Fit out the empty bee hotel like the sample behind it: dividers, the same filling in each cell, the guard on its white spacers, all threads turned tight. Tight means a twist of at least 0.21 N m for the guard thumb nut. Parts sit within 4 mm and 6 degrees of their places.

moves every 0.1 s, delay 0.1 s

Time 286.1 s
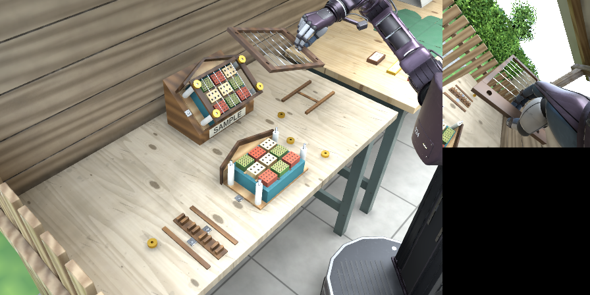C542 R556655526451587491433456440016t512526604i519554605m507555605r492533551l483532545e625654594

R501555501501497490500
R501555501502497489500
R500554502502497490500
R500555502501497490500
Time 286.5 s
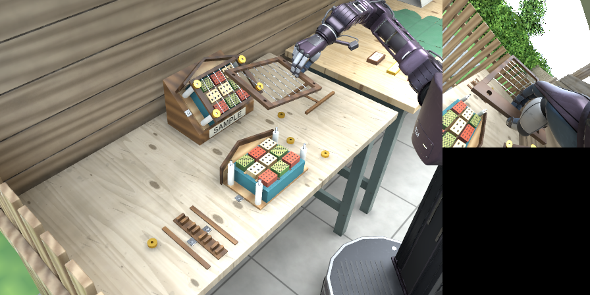C542 R557674527463592491431466437016t512526604i519554605m507555605r492533551l483532545e626661597

R500555501501497490500e500513503
R500554501501497490500
R500554501501497490500
R501556502501497490500
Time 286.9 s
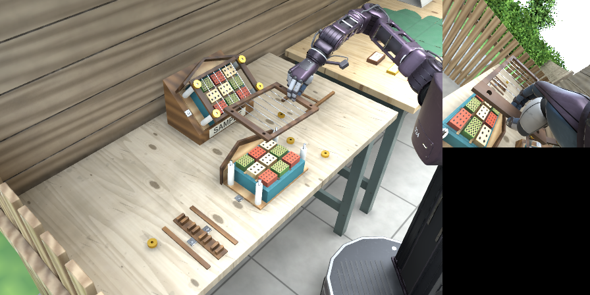C542 R557696528476597492429477433016t512526604i519554605m507555605r492533551l483532545e625667598

R501555502502497491500
R500555501501498492500
R500550501501498494500
R501539500501499496500e494508498
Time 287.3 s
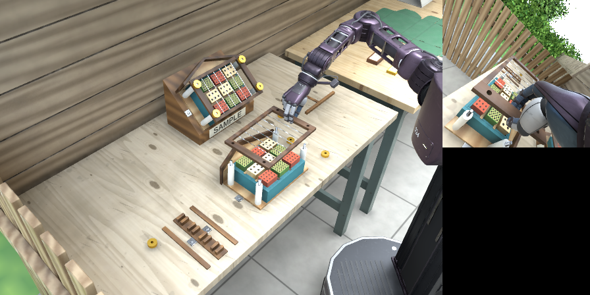C542 R557721529491599493430488430016t512526604i519554606m507555605r492533551l483532545e622673597

R501527499e495504498
R501513499
hold
hold
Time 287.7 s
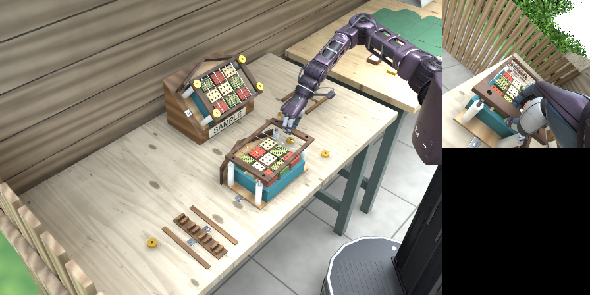C542 R557731529494600494430491429016t512526604i519554606m507555605r492533551l483532545e620675596

R500499499
hold
R500501499499501501500
R501505499499502501500
R502507499499503501500
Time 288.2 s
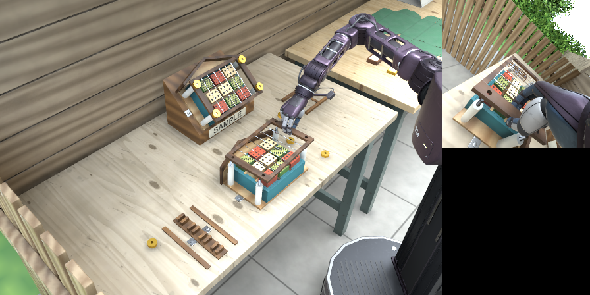C542 R557731529493600493430490430016t512526604i519554606m507555605r492533551l483532545e620675596

R502507499499503502500
R501505499
R501502499500501501500
hold
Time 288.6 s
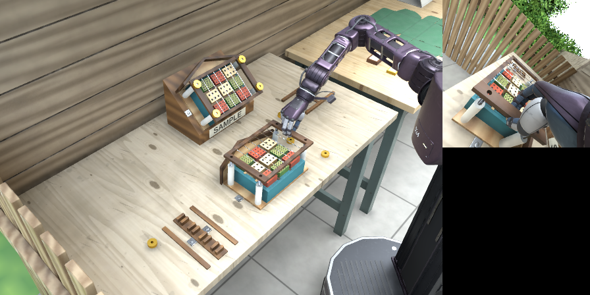C542 R557734529491599492427488432016t512526604i519554606m507555605r492533551l483532545e620677597

hold
hold
R501500499
R501502500
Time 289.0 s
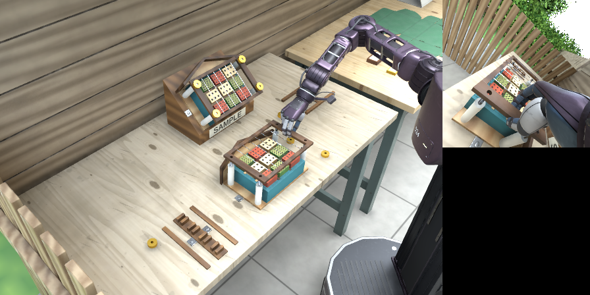C542 R557734529491599493427489432016t512526604i519554606m507555605r492533551l483532545e620677597

R501504500500501500500
R501505500
R501505499
R500506498
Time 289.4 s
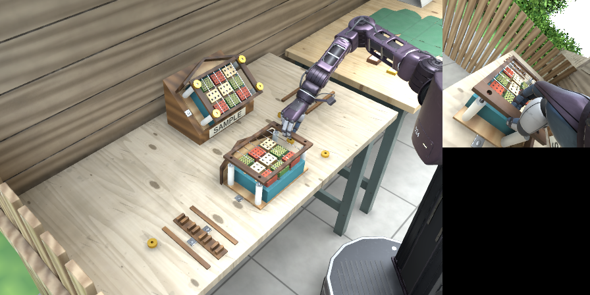C542 R558736529491599493426489433016t512526604i519554606m507555605r492533551l483532545e620678597

R500505498
R501502499
hold
hold
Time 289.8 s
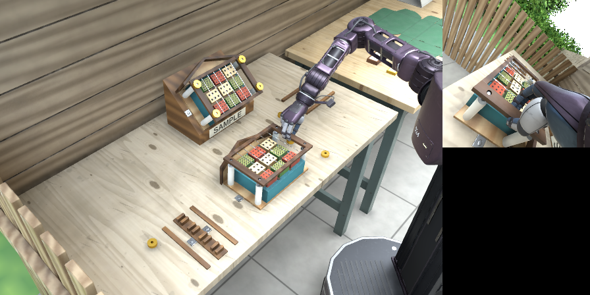C542 R557738529491599493427489433016t512526604i519554606m507555605r492533551l483532545e620678597

hold
R500503499
R500507499
R500509499
R501508499
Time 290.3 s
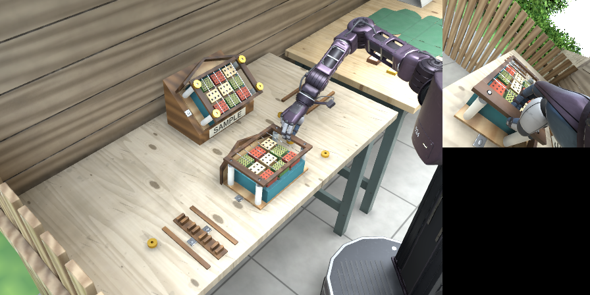C542 R557739529491599493426489433016t512526604i519554606m507555605r492533551l483532545e620679597

R501505499
hold
hold
R500501499t504523491i498487495m499488495l499500500
Rt501508498i499495499m500496499l499500500
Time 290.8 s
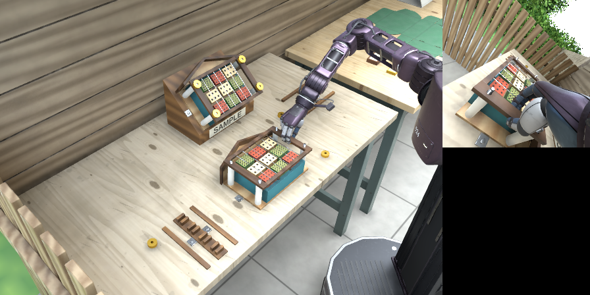C542 R558742529491599493427489433016t512526604i519554606m507555605r492533551l483532545e619680596

Rt500499500i500501500m500501500l501500500
R500498499t500497500i500503500m500503500l501500500
R501489499t500495500i500505500m500505500
R501479500501499500500t501483500i500516499m500516499r500500502l500500502
R505476505502493499500t501483500m499513499
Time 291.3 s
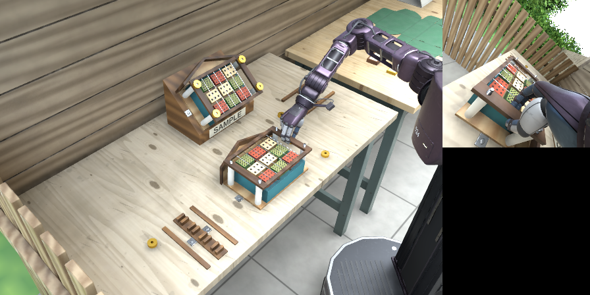C542 R557741529491599493426489433021t512523604i519557606m507557606r492533550l483532545e620679596

R511480511502487499500t501488500i501510499m498509499l500500502
R521493521502484498500t500496500i501503500r500500502
R530507528502482498500l500500501
R539519525503481498500r500500502
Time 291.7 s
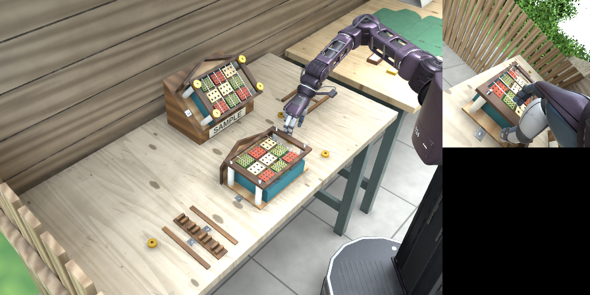C542 R560733533493600494434491425050t513508604i519571605m506571605r492533552l483532547e625677599

R544523515503481498500i500499500
R547524500503482497500l500501501
R547525489503482497500r499501501
R541528482503484498500
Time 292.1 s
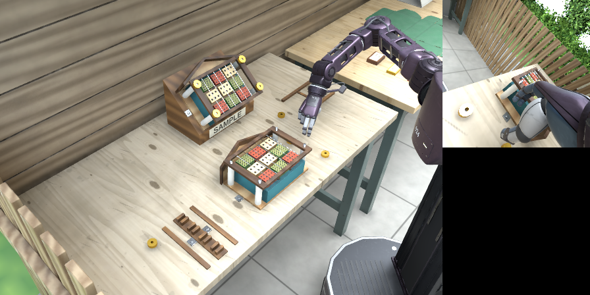C542 R578741541497600497458496410050t512508604i520571605m505571605r492533554l482532548e637681603

R532531481503486498500l500500501
R519529486l500500501
R508523493500496499500
R502513498e493501498
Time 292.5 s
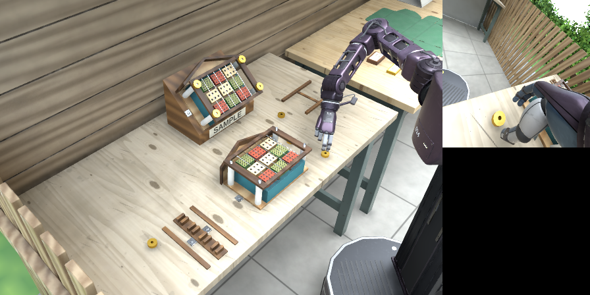C542 R591753535500600500475500403050t512508604i520570605m505571605r491534555l482532550e636683603

R501505499500500500500
hold
hold
hold
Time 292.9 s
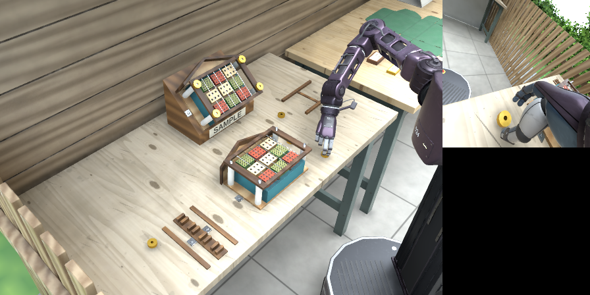C542 R592756535500600500476500403050t512508604i520570605m505571605r491534555l482532550e634683602

hold
hold
R499500500
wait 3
R501507498t500505500i500495500m500495500
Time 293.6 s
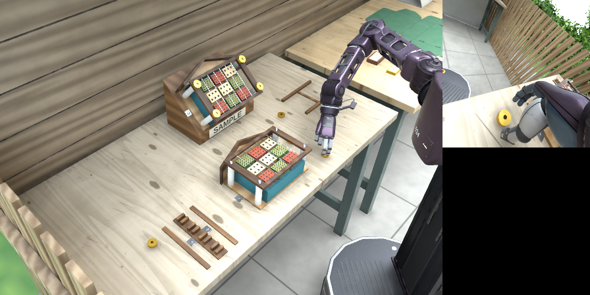C542 R591756535500600500475500403050t512508604i520570605m505571605r491534555l482532550e634683602

R501515498
R501519499t500505500i500495500
R500518499t500504500i500495500m500495500
R501511499t500504500i500495500
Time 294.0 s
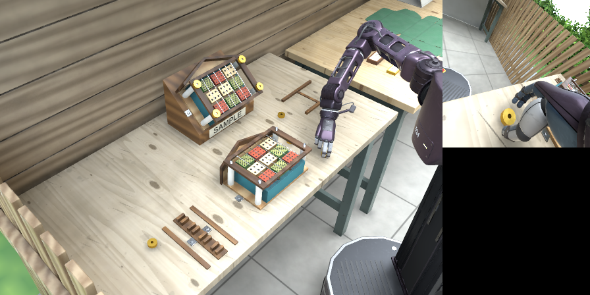C542 R592761535500600500476500403041t512512604i520566605m505566605r491534555l482532550e632684601

Rt500504500i500495500m500495500
R501501499t500504500i500495500m500496500
R500500499t500504500i500495500m500496500
Rt500504500i500495500m500496500
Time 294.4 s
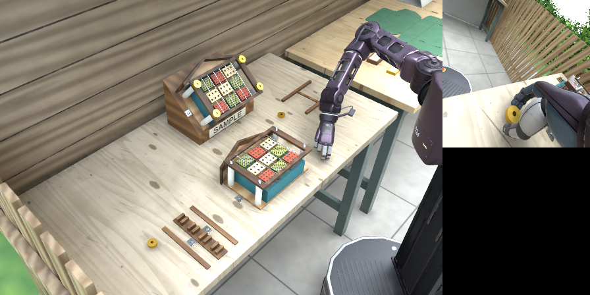C542 R592764535500600500475500403031t512516604i520560605m505561605r491534555l482532550e631685601

Rt500504500i500495500m500496500
Rt500504500i500495500m500496500
R500498499t500499500i500501500m500496500
R500487497500497500500t500502500i500498500m500499500
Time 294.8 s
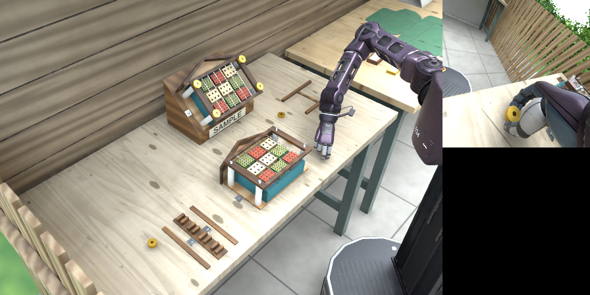C542 R592764535500600500475500403024t512519605i520556606m505557605r491534555l482532550e631685601

R499474494500494500500t501508498i499497499m500499499r500500499l500500499
R497463481501489500500t501513497i499494498m500497498r500500497l501500498
R495458468501486500500t501510498i499495499m500497499
R488456461500483500500t501509498m500496499l501501498
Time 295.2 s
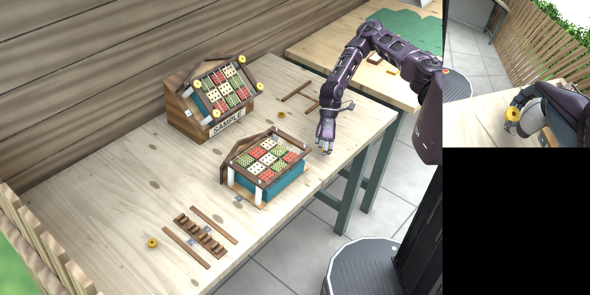C542 R591755532500600500483500401023t513520604i520555605m505557605r491534554l482533549e630683601

R480457463500483500500t501510498i499494499m500495499r500500498l501500498
R470458473500483499500t501511497i499493498m500495498r500500498
R463459483500483500500r500500498l500500498
R458467495499482500500r500500498l500500498
